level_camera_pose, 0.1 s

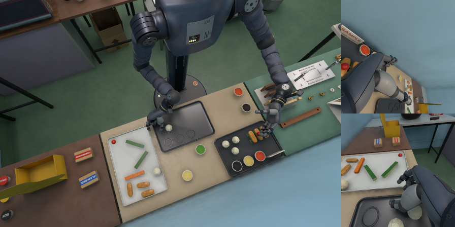R -99 972 223, 0 78 -63, -100 1 1, 30, tips 15 15 124, 15 78 126, 6 43 73, -10 40 65, -21 39 58. L 422 819 214, -92 -9 -39, -33 -36 87, 96, tips 15 12 123, 21 -106 124, 4 -106 125, -13 -107 122, -28 -104 102. Base. Camera 1041, -1 95 31, 100 1 0
R475743306500578437400501501030t500500500i500500500m500500500r500500500l500500500 L605705304408491461467464587096t500500500i500500500m500500500r500500500l500500500 B500500500

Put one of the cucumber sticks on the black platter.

R471742297491578439401500516030i500501500m500500501r500500501l500501500 L606705304
